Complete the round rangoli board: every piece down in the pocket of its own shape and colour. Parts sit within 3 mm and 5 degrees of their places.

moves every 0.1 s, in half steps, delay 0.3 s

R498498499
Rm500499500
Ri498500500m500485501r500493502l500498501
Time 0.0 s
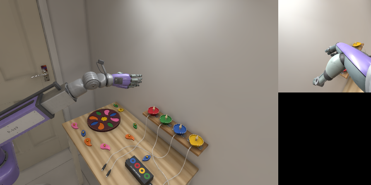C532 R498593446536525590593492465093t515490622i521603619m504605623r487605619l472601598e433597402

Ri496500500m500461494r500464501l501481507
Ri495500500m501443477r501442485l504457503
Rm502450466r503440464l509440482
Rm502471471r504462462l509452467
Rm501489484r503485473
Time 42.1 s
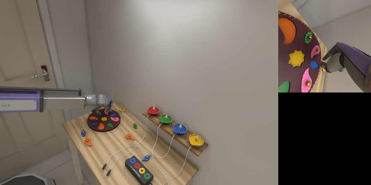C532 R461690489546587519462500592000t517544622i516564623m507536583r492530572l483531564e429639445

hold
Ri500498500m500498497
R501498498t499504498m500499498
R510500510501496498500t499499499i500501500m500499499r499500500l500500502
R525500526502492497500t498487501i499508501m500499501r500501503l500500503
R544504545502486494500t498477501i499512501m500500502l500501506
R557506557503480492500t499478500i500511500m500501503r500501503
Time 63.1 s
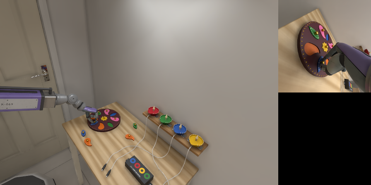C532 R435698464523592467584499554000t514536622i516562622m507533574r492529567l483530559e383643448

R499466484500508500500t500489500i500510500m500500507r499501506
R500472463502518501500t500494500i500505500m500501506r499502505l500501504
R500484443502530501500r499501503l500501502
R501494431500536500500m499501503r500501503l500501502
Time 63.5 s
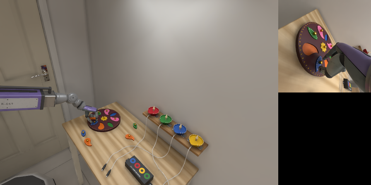C532 R435694463522592467585499553014t515524622i515571623m507534578r492530571l482530564e383639447

R501496428500536500500m499501503r500500502l500501502
R499498427500536503500i500501500m500501502r500500502l500501502
R499500427500536503500m500502502l500501503
R501502428500536500500r500500501
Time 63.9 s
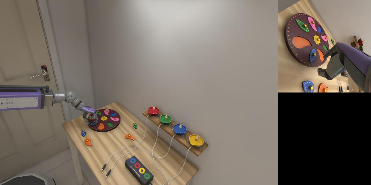C532 R435691451514592464594499534020t515520622i515574623m506535584r491532576l482532567e383637442

R500502430500534500500
R499504437499532502500
R500506450499526502500l500500501
R501508466500518500500
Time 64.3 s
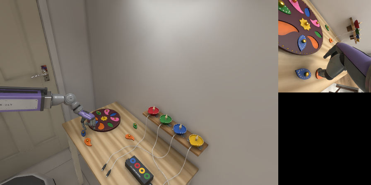C532 R435692436504593463600499509021t515520622i515575623m506536587r491532578l482532570e385637435

R500508480500510500500
R500506490
hold
hold
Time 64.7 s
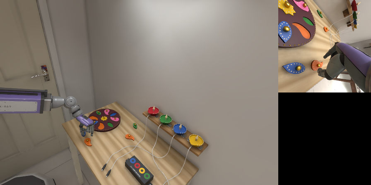C532 R434693427497593463600500492021t515520622i515575623m506537587r491532578l482532570e386638432

hold
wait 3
R499512494500502500500t500503500i500495500
R498526489t500507500i500492500
R500528487t500510500i500489499
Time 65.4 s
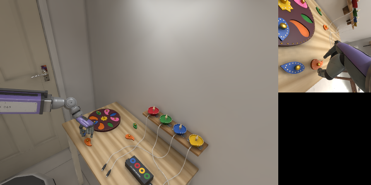C532 R434694426497593463600500491021t515520622i515575623m506537587r491532578l482532570e387638432

R500524487t500511500i501489499
R499516492t500510500i501496499
R499510494t500505500i500499500
R500504497t500503500i500498500
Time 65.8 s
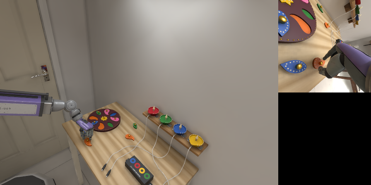C532 R434699424496593463600500490006t515529622i516564622m506537587r491532578l482532570e387643431

Rt500500499i500498500
Rt501505498i501493499m500499498r500499498l501500499
Rt501510496i502489497m500498496r500499496l501499496
Rt501510497m500498496l502499496
Rt501511497i502490497m500498496r500499496l502499496
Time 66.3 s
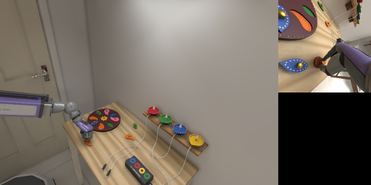C532 R434701423496593463600500490000t515534622i516561622m506537587r491531578l482532570e387644430

Rm500498496r500499496l502500496
Ri501490497m500498496r500499496l501499496
R500498500500498500500t501511496m500499496r500499496l501499496
R502486501500494500500i501489497m501499496r500499496l500499496
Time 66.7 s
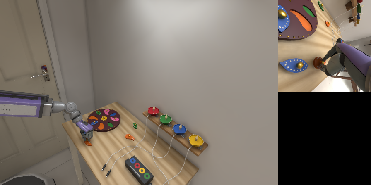C532 R434701423496593463600500490000t515536621i517559622m506534582r492530574l483531565e387644430

R503472502500488500500m501499496r500499496
R509470504500478500500t502512496i502488497m500499496r500499496l500500498
R516476509500468500500m500499496r500499496l500501498
R521482515500464500500t502513495i502487496m500500497r500500496
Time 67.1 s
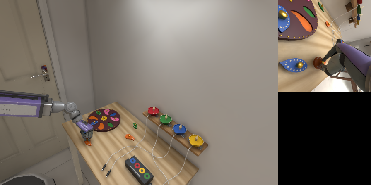C532 R434699423497593463600500494000t515536621i516559622m507532577r492529570l484530560e386642429

R524484518501462498500t502515494m500500497
R525486521501460498500r500500497
R521488518500460500500m500501498r500501497
R517490518500462500500
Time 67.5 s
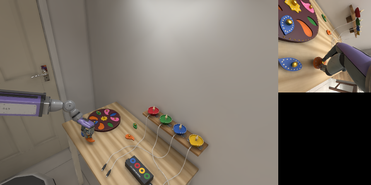C532 R438694426506593463599500517000t515536622i516558622m507532572r492528566l483531557e387638426

R515492516501462498500
R511492516503462500500
R508494513502462501500
R502494511500462500500
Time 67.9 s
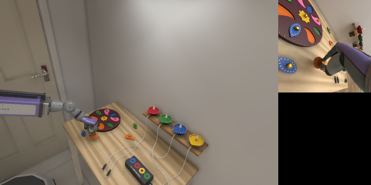C532 R443692430516593466590500544000t515536621i516559622m507533570r492529564l483531557e389637423

R498496509501462498500
R496496509501462498500
R493498510500460500500
R488498509500460500500
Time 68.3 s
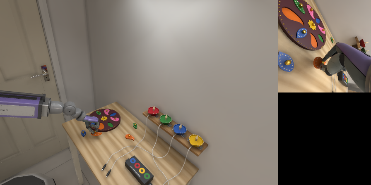C532 R445691434525593472575500567000t515536621i516559622m507533570r492529564l483531557e391636418

R487498508500460500500
R487498508502462501500
R490498510502462501500
R496498512500462500500
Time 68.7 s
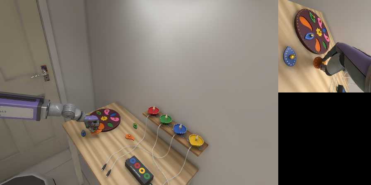C532 R443690436532593480553500585000t515536621i516559622m507533570r492529564l483531557e392636413

R502500514500462500500
R505500514500462500500
R506498515500462500500
R508498516499462502500
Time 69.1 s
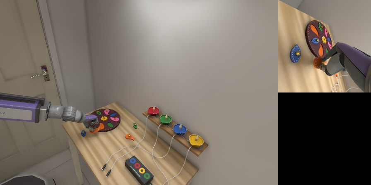C532 R442690439536593490528500596000t515536621i516559622m507533570r492529564l483531557e397636410

R509500514499460502500
R509500514502462501500
R509500514502462501500t503514494
R509500514500462500500
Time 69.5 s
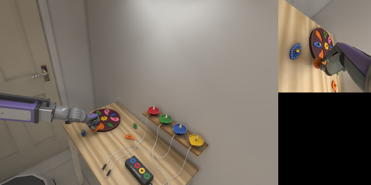C532 R443690443538593500500501600000t515536621i516559622m507533570r492529564l483531557e406636410

R509500514500462500500
R508500516502462501500
R508500516502462501500
R509502514499462502500
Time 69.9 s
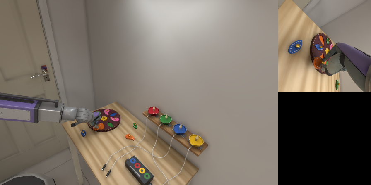C532 R445690446536593510472500596000t516537621i516559622m507533570r492529564l483531557e416637411

R511502516499462502500
R511502516500462500500
R509502514500464500500
R508504516500464500500
